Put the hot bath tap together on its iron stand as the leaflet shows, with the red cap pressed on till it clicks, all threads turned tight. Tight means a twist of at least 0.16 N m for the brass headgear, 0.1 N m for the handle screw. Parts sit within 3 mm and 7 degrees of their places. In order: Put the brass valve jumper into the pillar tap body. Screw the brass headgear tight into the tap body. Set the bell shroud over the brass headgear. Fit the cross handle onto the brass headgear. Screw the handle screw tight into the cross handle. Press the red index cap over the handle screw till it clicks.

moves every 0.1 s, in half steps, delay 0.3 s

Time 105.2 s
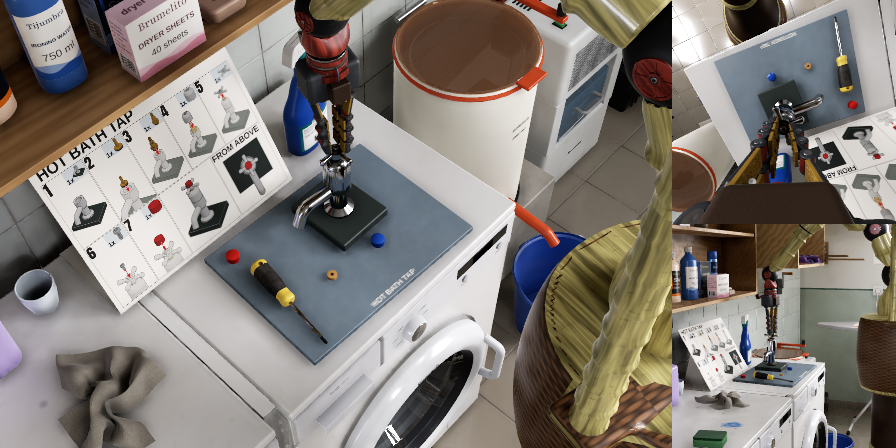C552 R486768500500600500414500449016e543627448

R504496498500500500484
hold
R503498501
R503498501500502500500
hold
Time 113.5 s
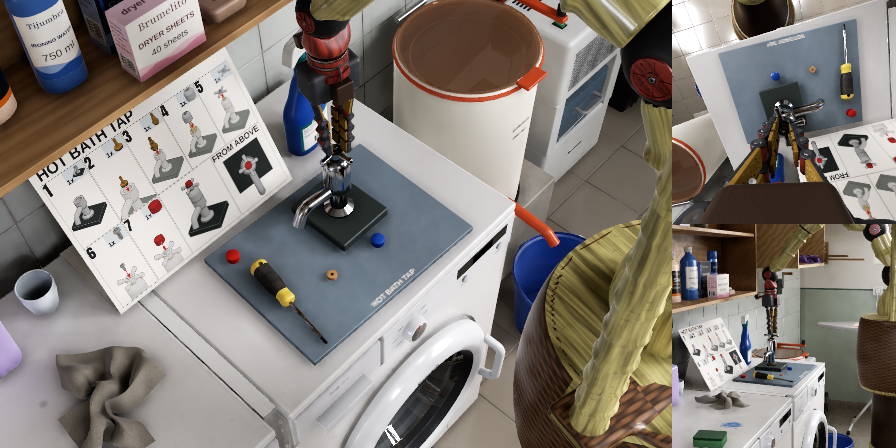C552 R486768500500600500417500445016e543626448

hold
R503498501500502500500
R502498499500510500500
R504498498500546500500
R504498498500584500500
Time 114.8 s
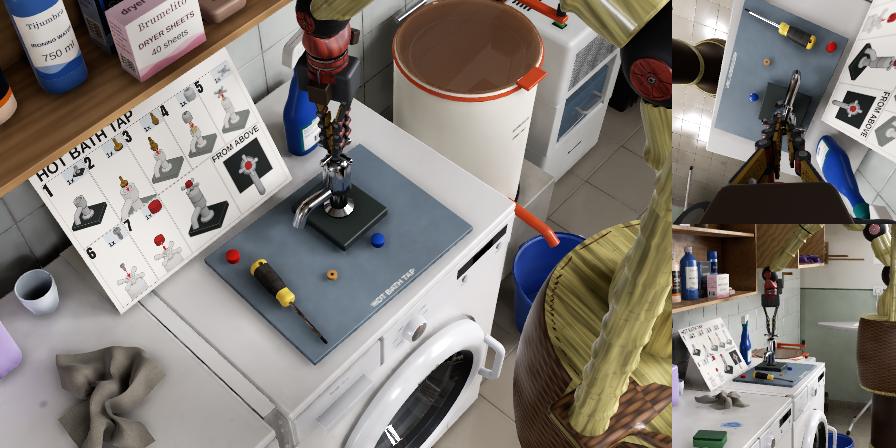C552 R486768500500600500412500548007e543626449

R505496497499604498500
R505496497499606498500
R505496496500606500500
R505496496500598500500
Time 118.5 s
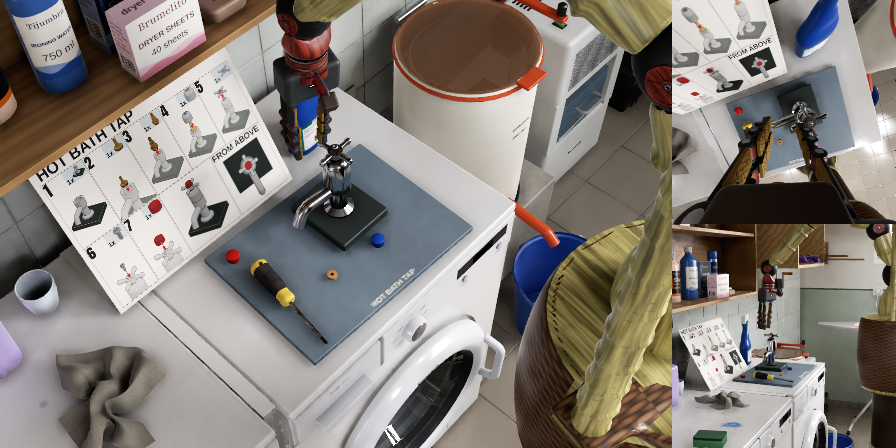C552 R473761493492600506587504549039e542622441

R419546453511464513500
R424556455511466513500
R430566461511466513500
R442580468511468513500
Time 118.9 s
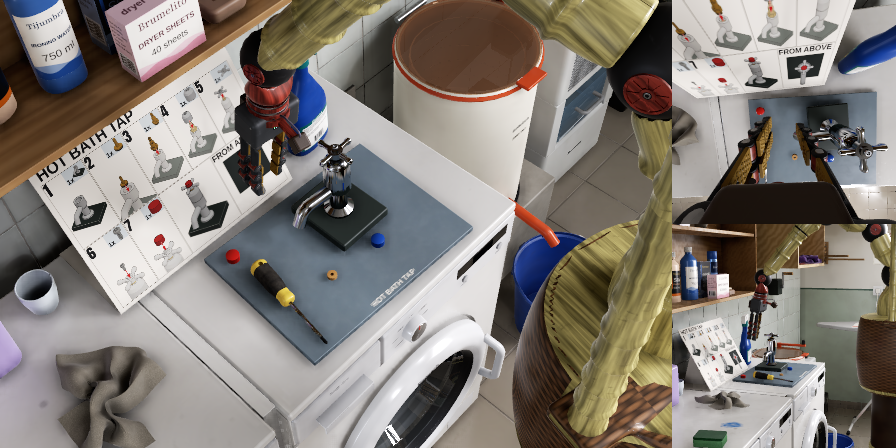C552 R455771483484598510571504570039e532629438

R455588476512472514500
R475590486511478513500
R492584493509484509500
R501566497506490508500
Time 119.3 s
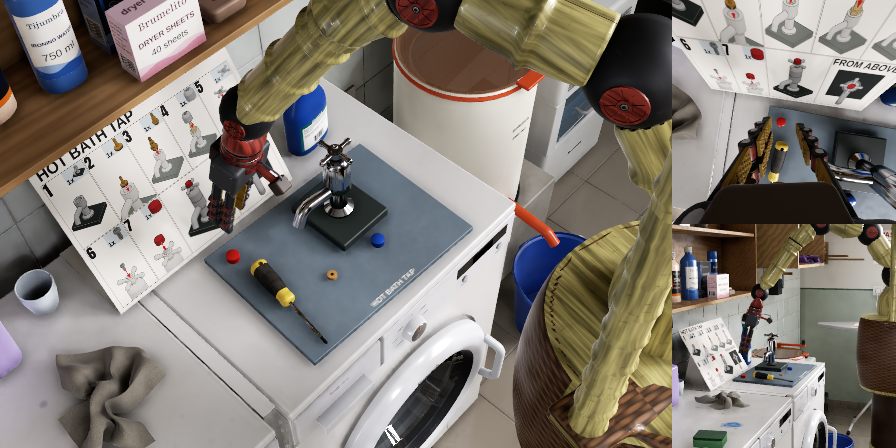C552 R440787476474596513552502585039e522640436

R506548499503494505500
R505522502502498504500
hold
R504498498
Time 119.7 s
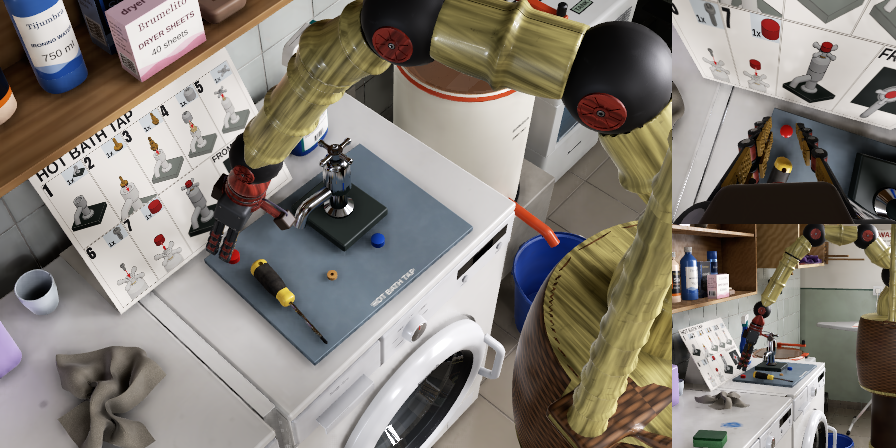C552 R437803474468593515543500590039e516653437

hold
R503500501
R504510503
R504522505
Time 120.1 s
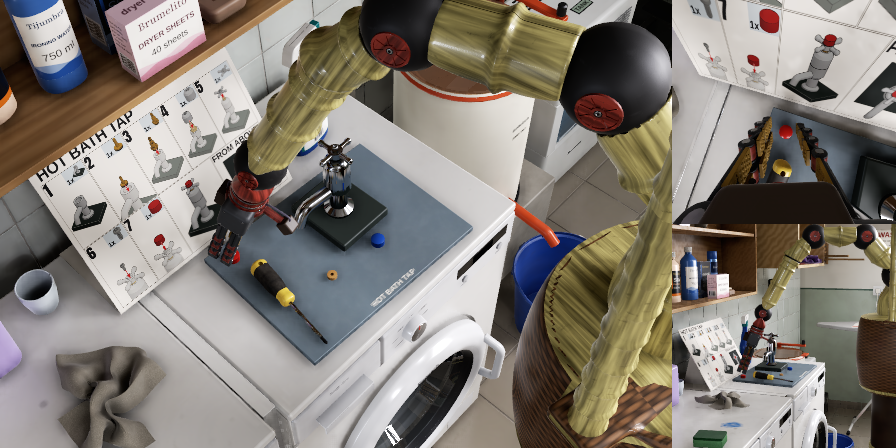C552 R437805474467593515543500590039e516655437

R504526503
R503520501
R504510498
hold
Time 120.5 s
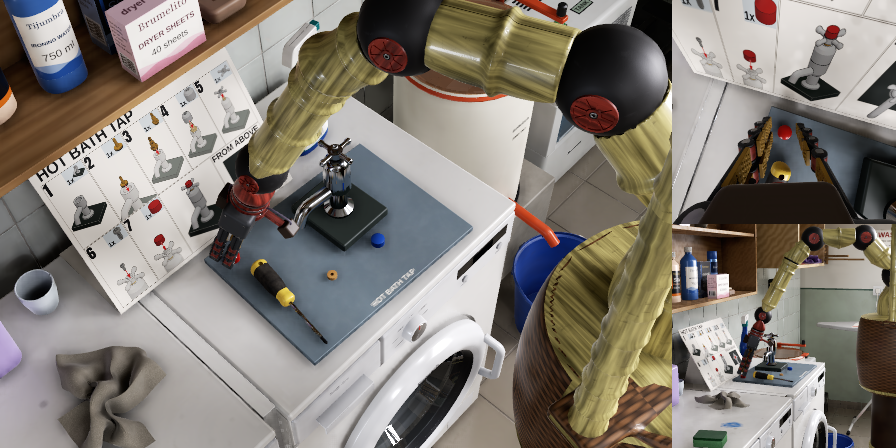C552 R437809475467593515543500590039e515658438

hold
R504496498500500500462
hold
hold
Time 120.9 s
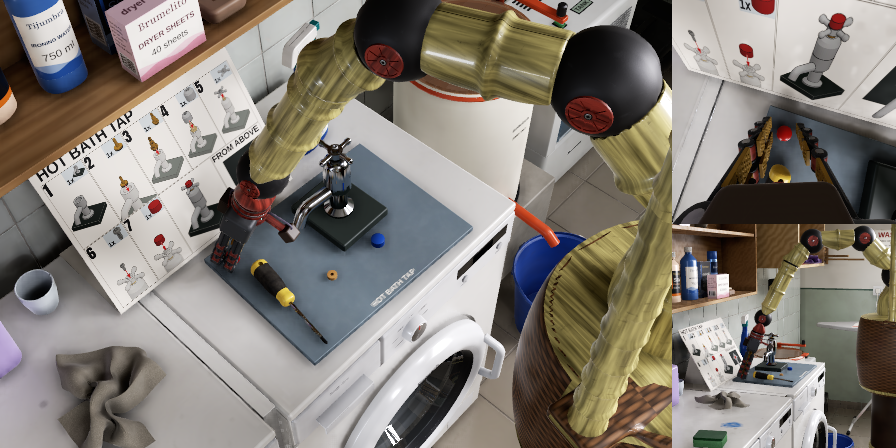C552 R437812475467593515543500590039e514660438

hold
hold
hold
hold
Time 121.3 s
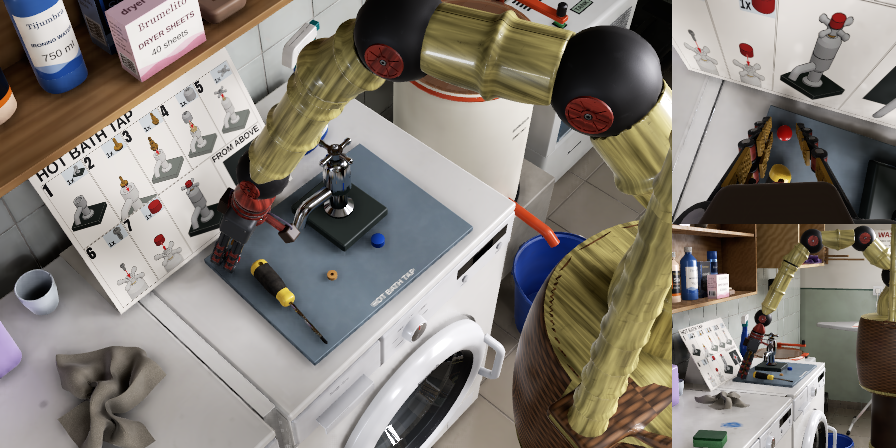C552 R437812475467593515543500590039e514660438

hold
hold
hold
R503480501
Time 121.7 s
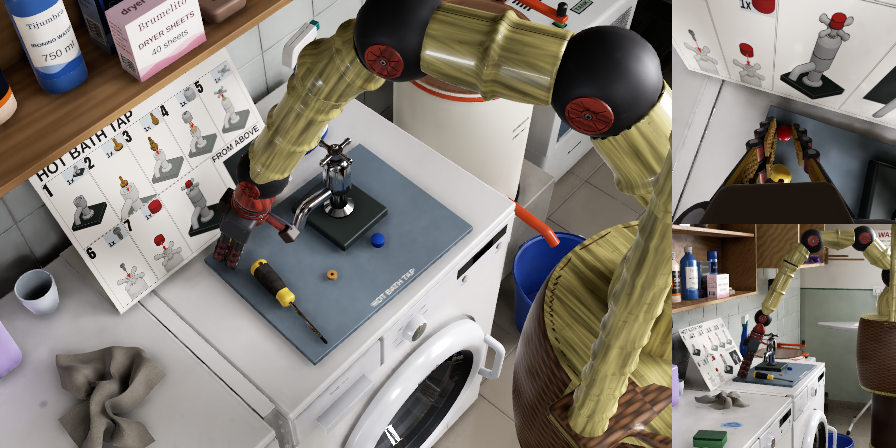C552 R437812475467593515543500590024e514660438

R503450501
R503418501
R507398501500502500500
R516392505
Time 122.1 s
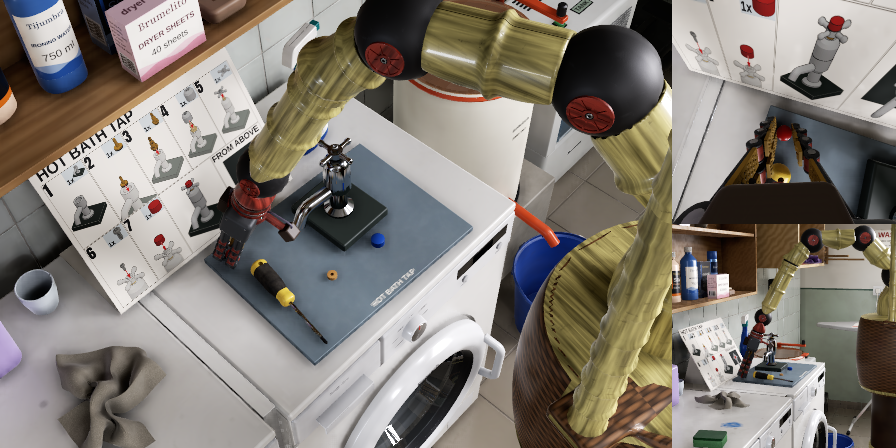C552 R437810475467593516543500590024e514659438

R527392514499504498500
R543400524499506498500
R560410531499510498500
R575426539500512500500
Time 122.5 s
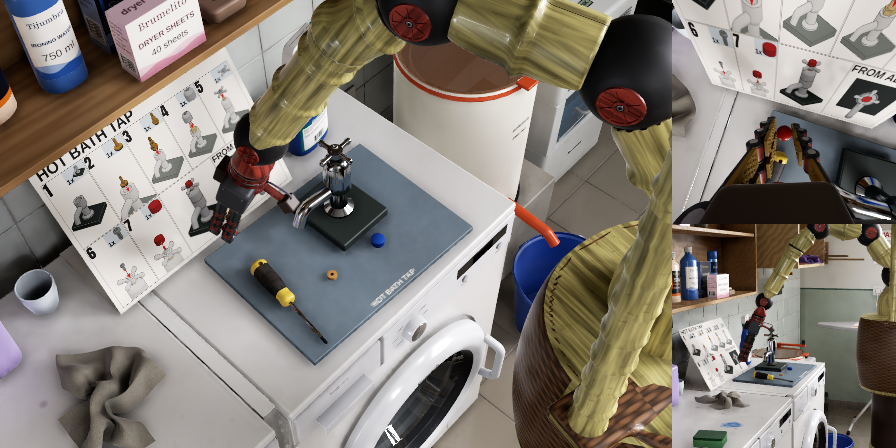C552 R439789476467593516543500590024e521645436

R586440543500514500500
R592450546499516498500
R594456547499516498500
R594458547499516498500
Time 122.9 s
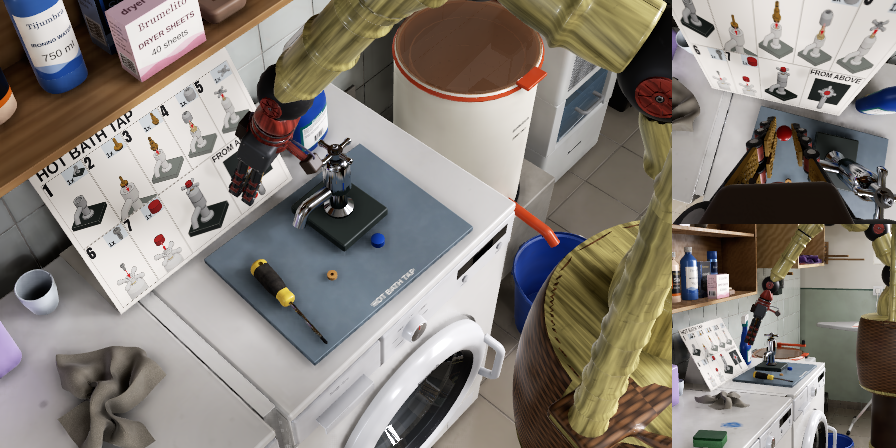C552 R452772483467593518550500587024e533630435

R594460547501518497500
R591464544501518497500
R582474540499516498500
R562494530499512498500
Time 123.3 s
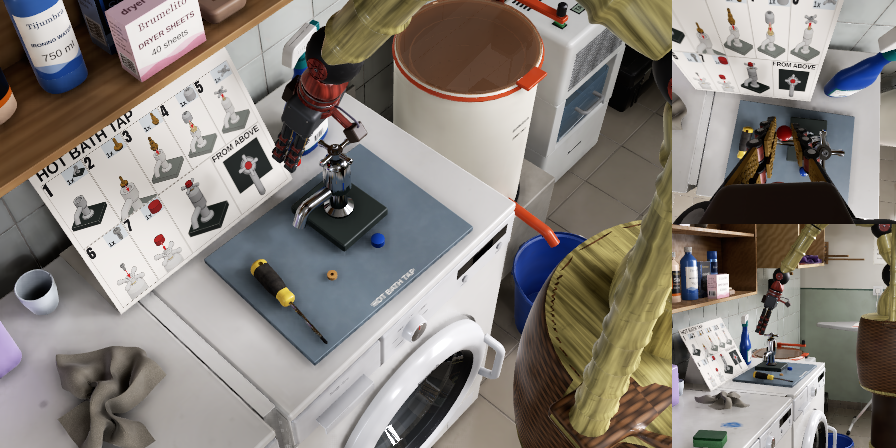C552 R471764492470593521559501581024e546621436

R533518517
R513526505502502499500
hold
R504498498
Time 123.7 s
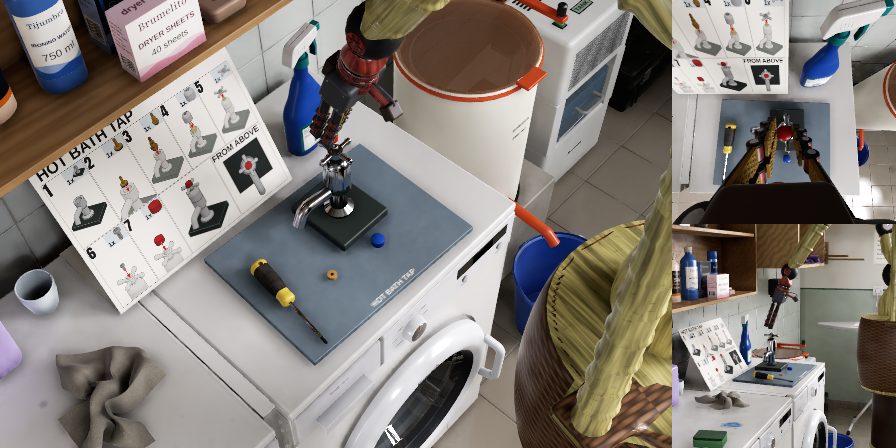C552 R486760500473593524567501575024e555616437

hold
hold
hold
R501498502
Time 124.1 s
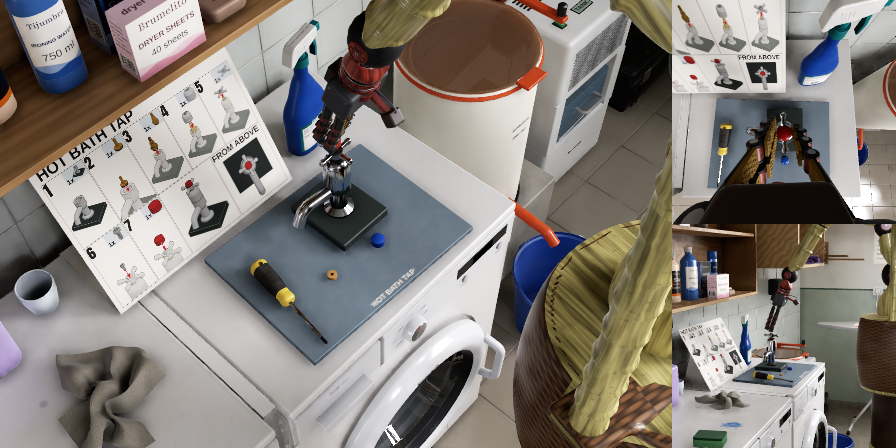C552 R486764500473593525567500574024e554617439

R501498502
hold
hold
hold
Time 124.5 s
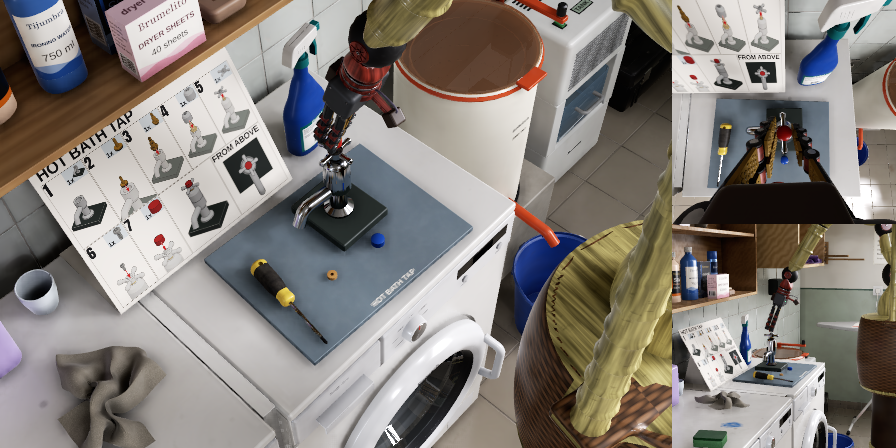C552 R486764500473593525567500574024e554617439

R504498498
R505500496
R504502494
R503504496
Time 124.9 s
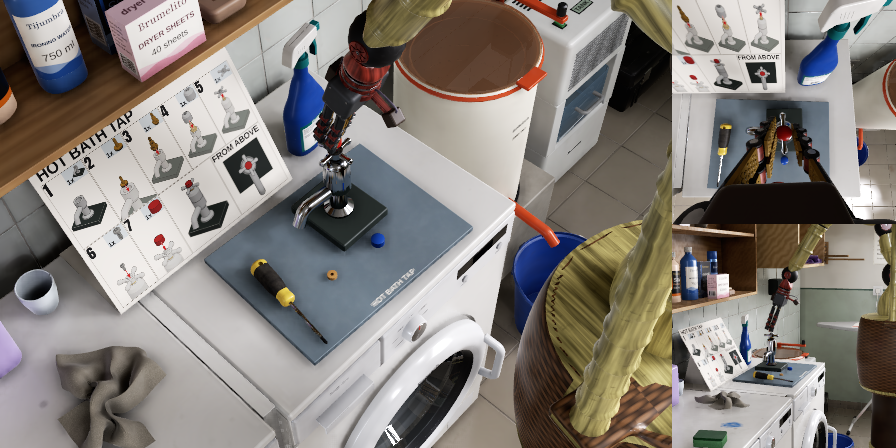C552 R486764500473593525567500574024e554617439

R504508498
R504510498
R504508498
R502508499
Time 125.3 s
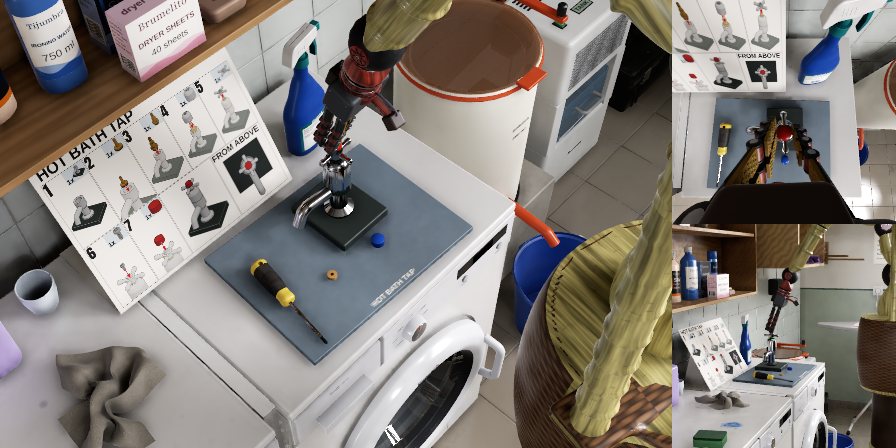C552 R486765499473593525567500574024e553618439

R504508498
R504512498
R504516498
R504518498
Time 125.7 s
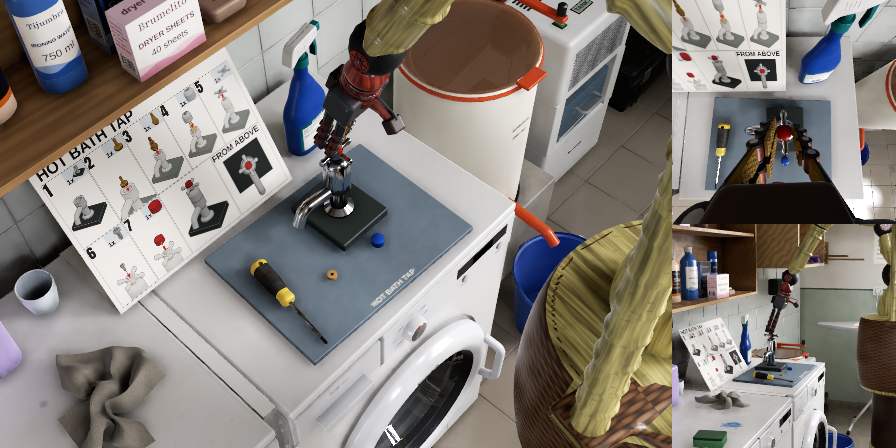C552 R486767500473593525567500574024e552619440

hold
hold
R504502498
R504490498
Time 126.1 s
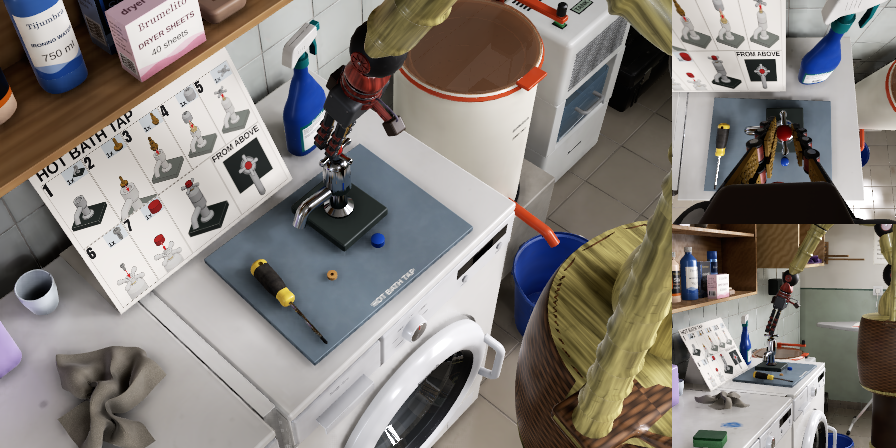C552 R486767500472593525567500574024e552620440

R504488498
hold
hold
R505494497
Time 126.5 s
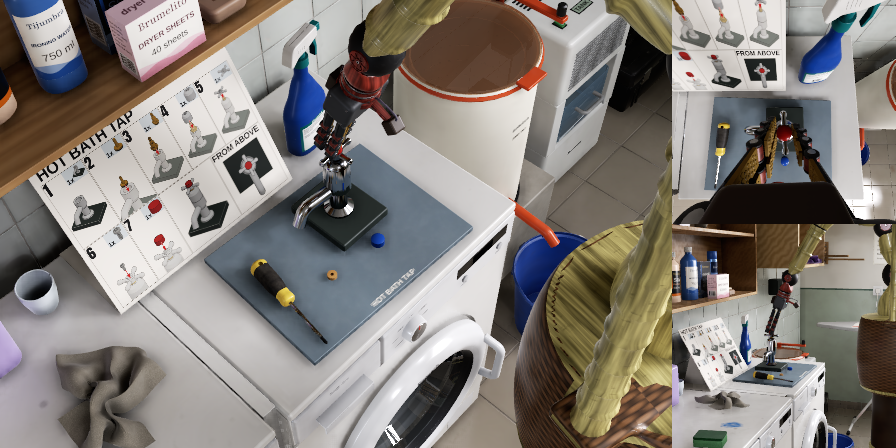C552 R486767500473593524567500574024e552620440

R505494497500500500500
hold
hold
R505494497500500500526
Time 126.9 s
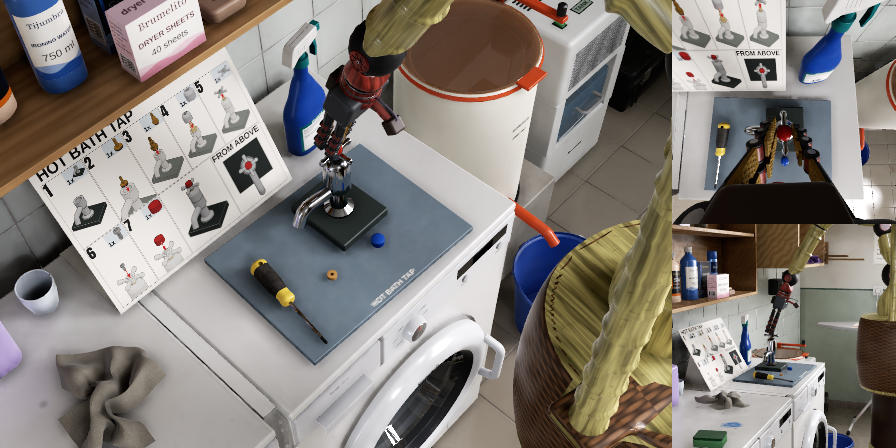C552 R486767500473593525567500574024e552619440

hold
hold
hold
hold
hold
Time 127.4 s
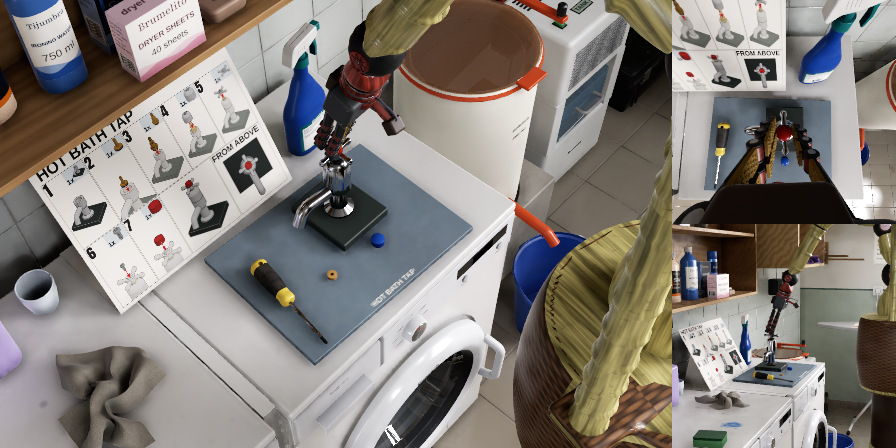C552 R486767499473593525567500574026e552619440

hold
hold
R504486498
R504460498
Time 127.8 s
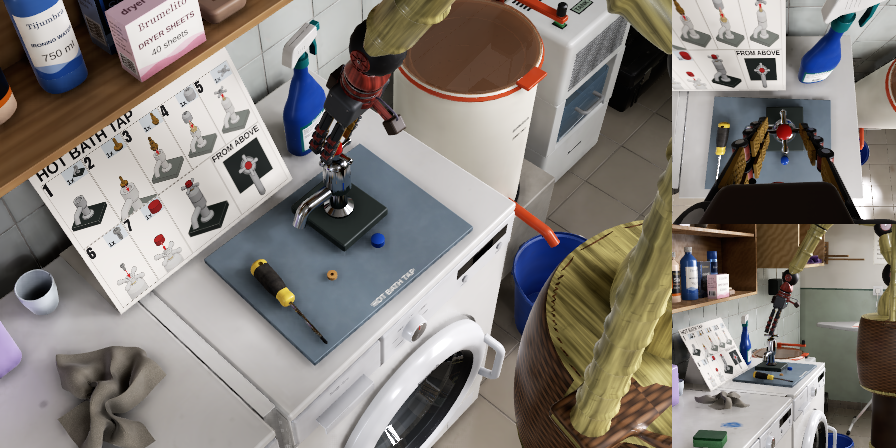C552 R486767499473593525567500574050e552619440

R508436494
R524426481
R541430466
R555444453
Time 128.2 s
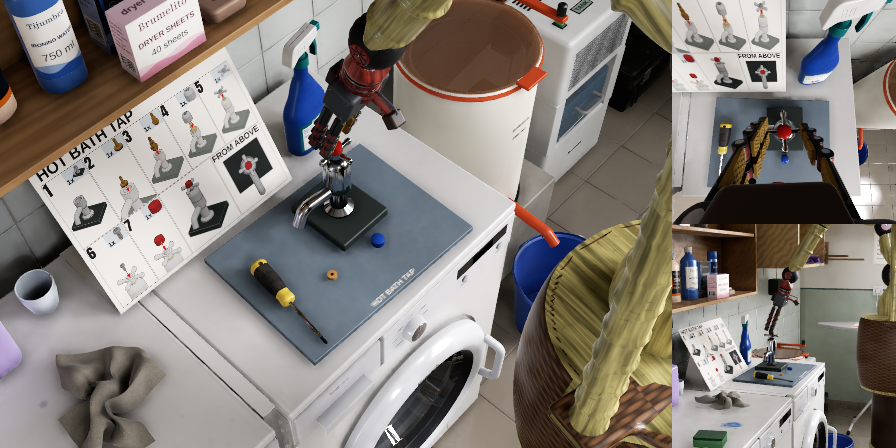C552 R486762499473593525567500574050e554617438

R559456449
R557466452
R548470461
R538478468
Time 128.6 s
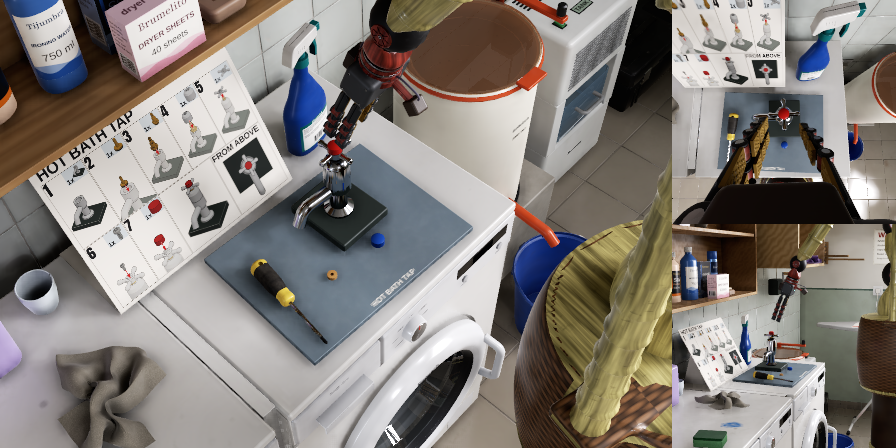C552 R495749491473593525567500574050e564608429

R527484478
R514492488
hold
hold
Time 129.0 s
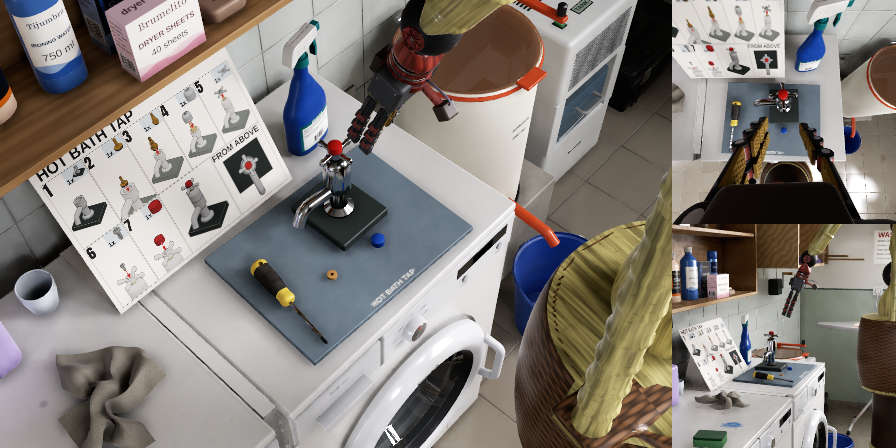C552 R504744483473593525567500574050e574602420

hold
hold
hold
hold
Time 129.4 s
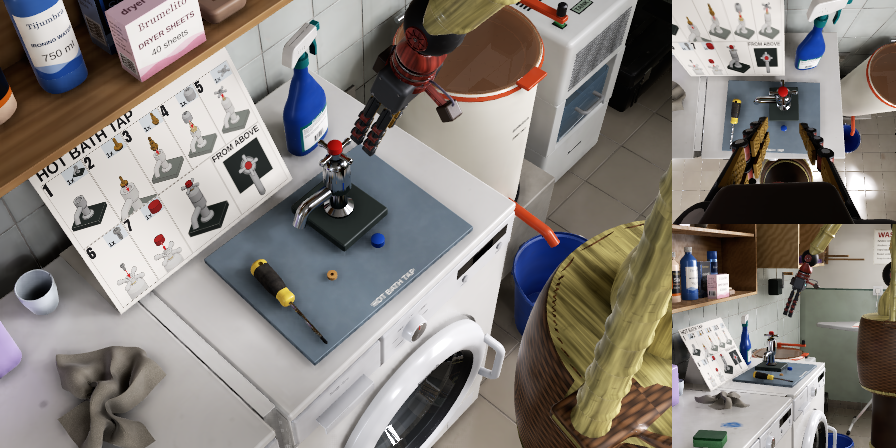C552 R504744483473593525567500574050e575601419

hold
hold
hold
hold
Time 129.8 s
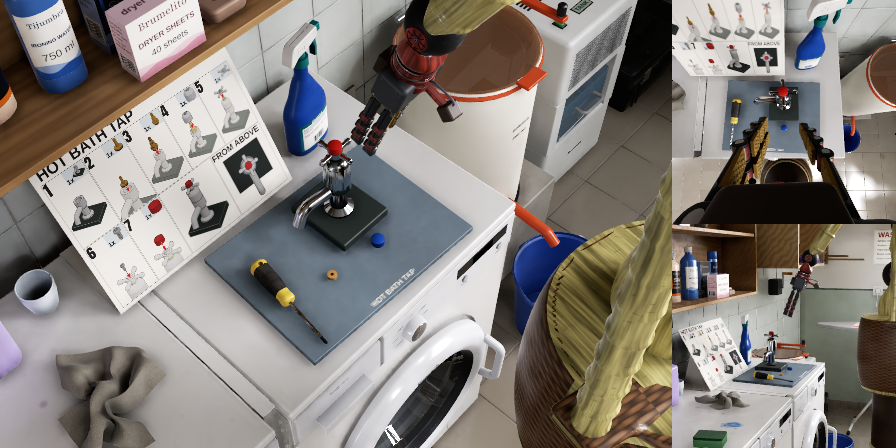C552 R505744483473593525567500574050e575601419

hold
hold
hold
hold
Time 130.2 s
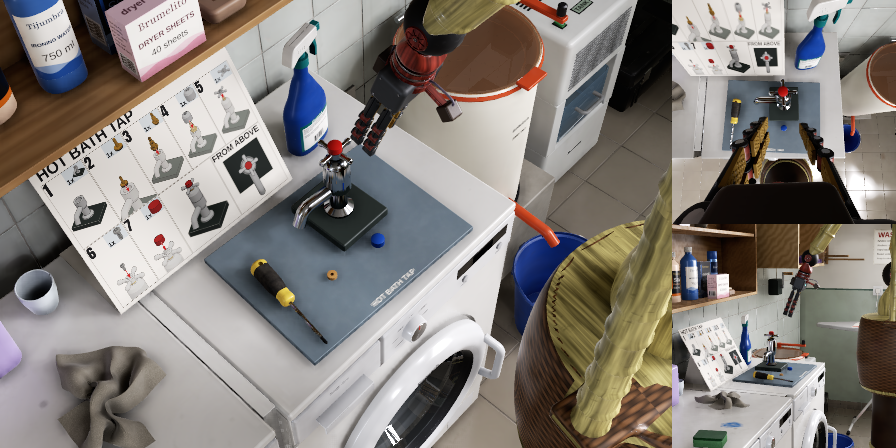C552 R505744483473593525567500574050e575601419

hold
hold
hold
hold
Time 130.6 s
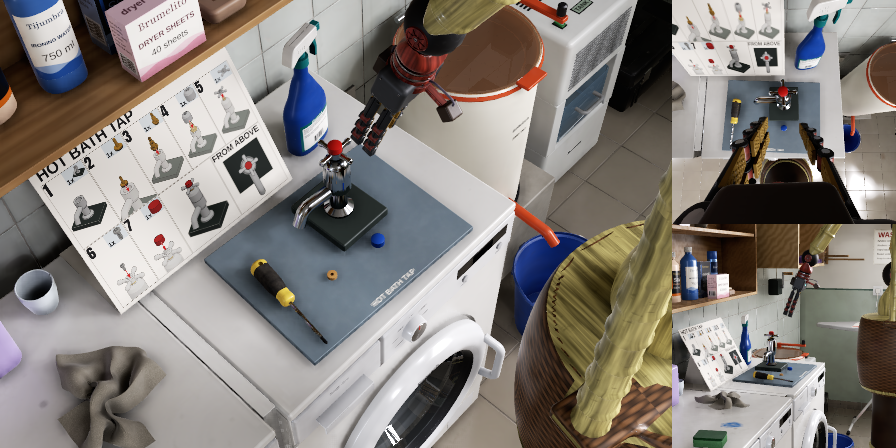C552 R505744483473593525567500574050e575601419

done
